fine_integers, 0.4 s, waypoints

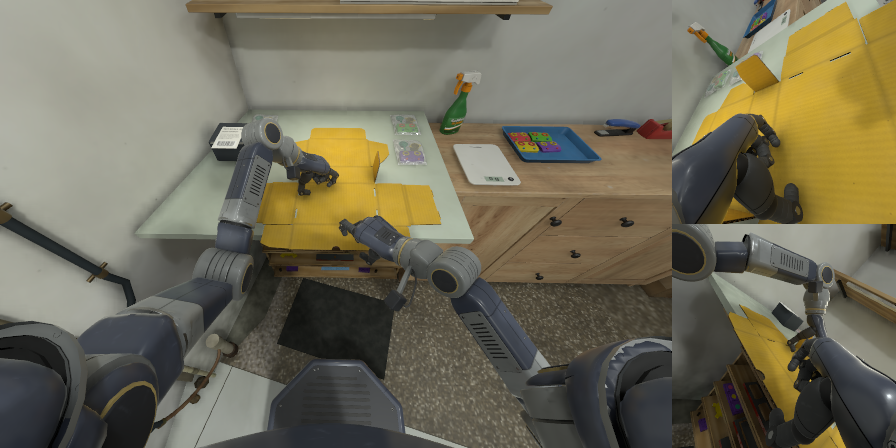R 408 -30 20, 34 38 -86, 58 64 51, 34, tips 15 13 110, 15 81 110, 6 44 75, -10 40 66, -21 39 60. L 607 65 2, 1 -1 -100, -47 88 -1, 33, tips 16 -14 109, 15 -81 110, 6 -43 74, -10 -40 66, -21 -39 60. Base. Camera 104 2 507, 60 1 -80, 2 -100 0
40829,-3044,2005,10239,26745,7252,3401,1535,1315,10980,1511,8077,11049,613,4355,7469,-971,3979,6625,-2107,3909,5999,60708,6455,228,-7577,30416,-114,3339,1589,-1375,10922,1513,-8086,11029,614,-4343,7422,-1000,-3997,6644,-2128,-3931,5975,0,0,0

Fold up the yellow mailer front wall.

42622,-2998,-880,10224,26790,7224,3489,1544,1309,10980,1416,8153,11137,647,4329,7429,-986,3995,6573,-2155,3943,5958,60575,6276,-919,-7643,30513,-41,3202,1989,-1571,11223,1427,-8121,11165,628,-4327,7459,-1022,-3996,6690,-2060,-3840,6059,-12,7,13
